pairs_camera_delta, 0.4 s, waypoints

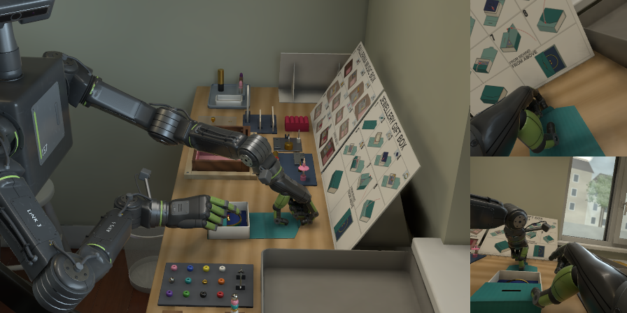R -31 145 1517, 68 37 63, 73 -38 -57, 45, tips 25 8 122, 15 92 126, 6 43 74, -9 40 66, -21 39 60. L 148 175 1616, -2 94 35, -100 -1 -4, 15, tips 17 -26 106, 17 -69 108, 6 -43 75, -10 -40 66, -21 -39 59. Base. Camera 900, 0 -89 -46

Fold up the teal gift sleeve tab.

R: position x=-1 y=+8 z=+7 rotation rx=-0.9 ry=+0.1 rz=+0.1 grip=+16 thumb thumb_x=-5 thumb_y=-16 thumb_z=-1 middle middle_x=+0 middle_y=+0 middle_z=+0 ring ring_x=+0 ring_y=+0 ring_z=-1 little little_x=+0 little_y=+0 little_z=+0 | L: position x=-2 y=-2 z=-1 rotation rx=+0.1 ry=+2.5 rz=-4.7 thumb thumb_x=-1 thumb_y=+0 thumb_z=+0 index index_x=+0 index_y=+1 index_z=+0 middle middle_x=+0 middle_y=+0 middle_z=+0 ring ring_x=+0 ring_y=+0 ring_z=+0 little little_x=+0 little_y=+0 little_z=+0 | base forward=+0 left=+0 turn_left=+0.0
